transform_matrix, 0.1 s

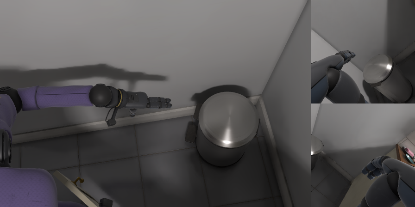R 492 37 837, 0 0 -100, 100 0 0, 83, tips 17 -11 104, 26 92 107, 7 92 107. L 509 450 607, 18 0 -98, -98 -3 -18, 83, tips 17 11 104, 26 -130 85, 7 -130 85. Camera 546 -41 1800, 0 40 -92, 99 -15 -6
right matrix: 0.001 1.000 -0.002 0.492 1.000 -0.001 -0.002 0.037 -0.002 -0.002 -1.000 0.837; gripper: 0.083; thumb: 0.017 -0.011 0.104; index: 0.026 0.092 0.107; middle: 0.007 0.092 0.107
left matrix: 0.031 -0.983 0.180 0.509 -0.999 -0.032 -0.003 0.450 0.008 -0.180 -0.984 0.607; gripper: 0.083; thumb: 0.017 0.011 0.104; index: 0.026 -0.130 0.085; middle: 0.007 -0.130 0.085

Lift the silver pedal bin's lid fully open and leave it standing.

right matrix: 0.001 1.000 -0.001 0.492 1.000 -0.001 -0.001 0.037 -0.001 -0.001 -1.000 0.837
left matrix: 0.039 -0.974 0.221 0.533 -0.999 -0.040 0.002 0.455 0.007 -0.221 -0.975 0.576; index: 0.026 -0.129 0.084; middle: 0.007 -0.129 0.084
